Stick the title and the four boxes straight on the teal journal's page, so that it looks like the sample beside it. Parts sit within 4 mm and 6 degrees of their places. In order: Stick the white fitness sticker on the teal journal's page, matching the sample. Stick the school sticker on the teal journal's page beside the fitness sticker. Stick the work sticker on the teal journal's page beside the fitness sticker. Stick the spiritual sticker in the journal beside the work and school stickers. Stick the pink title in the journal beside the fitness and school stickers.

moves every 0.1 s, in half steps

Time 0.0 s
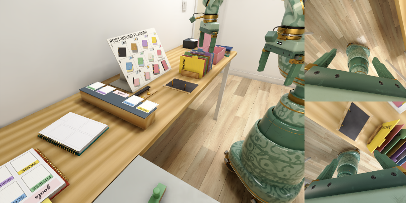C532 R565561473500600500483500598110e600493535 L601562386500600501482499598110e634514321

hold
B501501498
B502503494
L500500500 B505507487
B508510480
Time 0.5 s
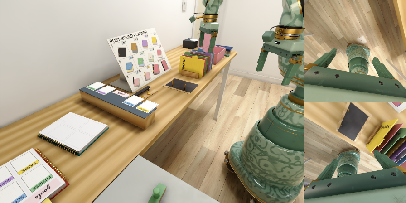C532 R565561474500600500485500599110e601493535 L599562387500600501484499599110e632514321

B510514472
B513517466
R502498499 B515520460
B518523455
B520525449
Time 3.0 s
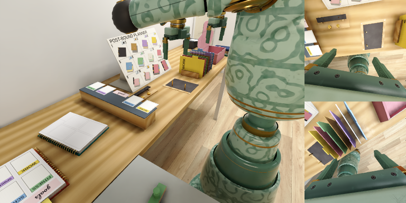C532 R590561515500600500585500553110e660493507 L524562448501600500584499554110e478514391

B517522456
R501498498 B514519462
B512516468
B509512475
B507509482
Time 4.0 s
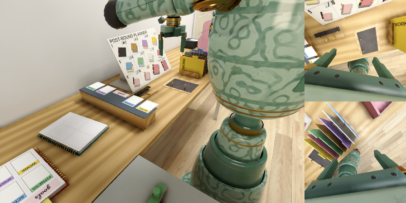C532 R596561517500600500591500542110e664493499 L521562460501600500591499542110e466514412

hold
hold
L467494487502500512500
L434488474504500526500
L409488467506500534500
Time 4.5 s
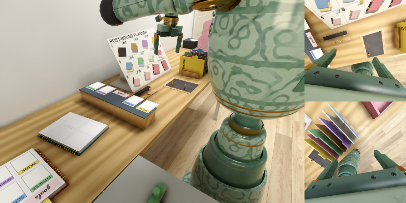C532 R596561517500600500591500542110e664493499 L515561457492600501590506542110e464511409

L399494463504498534500
L392500461504494526500e468492428
L392506459505492515500e468504407
L393512457505492509500e475506401
L393516457505492509500e481502401
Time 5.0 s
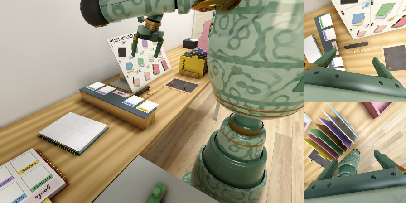C532 R595561517500600500591500542110e664493499 L485563446472596505585522548110e456509388

L396520460505490509500
L397524462505490509500
L395528462502492508500
L394530465504492507500
L394532473505490509500
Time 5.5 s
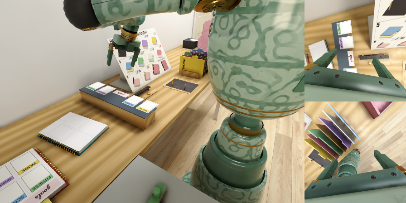C532 R596561517500600500591500542110e664493499 L460569438466594506580525554110e455507367

L395534483505488509500
L398538495507484508500
L402542506509478508500
L413544516509474508500
L425542520508472506500
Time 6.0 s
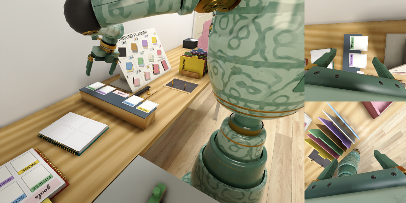C532 R595561517500600500591500542110e664493499 L432581438458591504566527570110e455509365

L438538525508472506500
L451534525507476504500
L474520518505486503500
L494506508
hold
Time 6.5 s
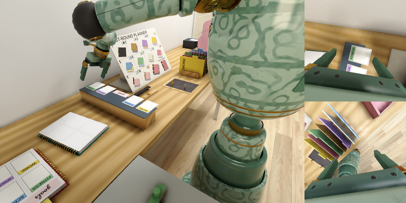C532 R595561517500600500591500542110e664493499 L423586441456590501555526579110e456514372

hold
L501500502
hold
L504504505500500500460
L506514513500502500460
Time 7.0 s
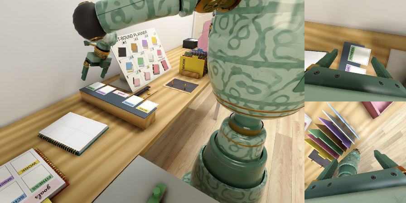C532 R595561517500600500591500542110e664493499 L423587442456590502555526579102e456515372

L508522519500502500460
L508524519
L510522518
L508520519500502500500
L506524513
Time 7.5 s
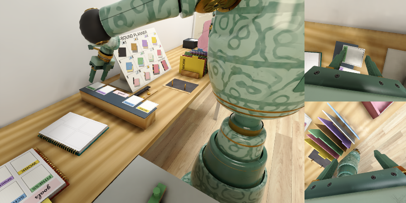C532 R596561517500600500591500542110e664493499 L425593447456590502557526578062e457519378

L498532499
L493528492
L493512490
L495496491
L498484494
